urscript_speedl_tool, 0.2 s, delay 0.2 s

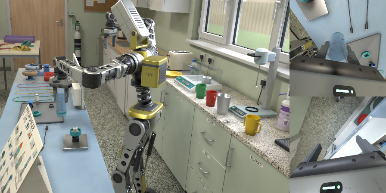R -229 345 2182, 0 100 0, -37 0 -93, 110. L -425 556 1572, 0 100 1, -96 0 29, 53. Base. Camera 1595, 2 31 95, 100 -6 0

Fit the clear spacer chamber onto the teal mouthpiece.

speedl(in_tool([0.000, 0.000, 0.000, 0.00, 0.00, 0.00]), a=5) # right
rq_move(0) # right
speedl(in_tool([0.167, -0.107, -0.052, 0.00, 0.01, -1.28]), a=5) # left
rq_move(141) # left
set_base([0.000, 0.000, 0.00])
